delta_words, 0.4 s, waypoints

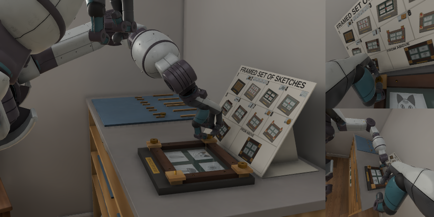R -96 44 682, 0 100 0, 38 0 93, 16, tips 24 32 133, 26 84 135, 8 55 93. L 155 385 1141, 1 100 2, -75 2 -66, 8, tips 24 -38 132, 26 -77 135, 9 -55 79. Base. Camera 427, 0 24 97, 100 0 0

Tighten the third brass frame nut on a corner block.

R right 0 tipaway 0 open 1t500500500m500500500 L right 3 down 1 tipnear 1 cw 45 close 8t501494498i501508497m500500500 B500500500
